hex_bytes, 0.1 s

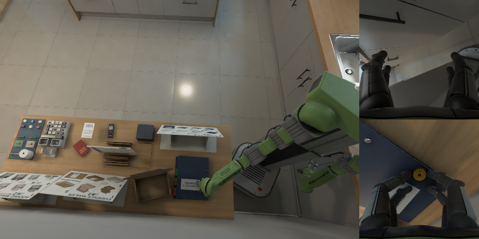R 164 1376 44, 0 100 0, 53 0 -85, 34, tips 19 -25 147, 18 25 147, -18 25 147, -18 -24 147. L 979 1500 204, 54 57 61, -33 82 -47, 126, tips 19 74 147, 18 -74 146, -18 -74 147, -18 74 147. Base. Camera 2199, 0 93 36, 100 0 0

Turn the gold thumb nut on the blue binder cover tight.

80482F7FC8017FE52FBB8800800800800800800800800800800800800800800800800800800000800800800800800800800800800800800800800800800
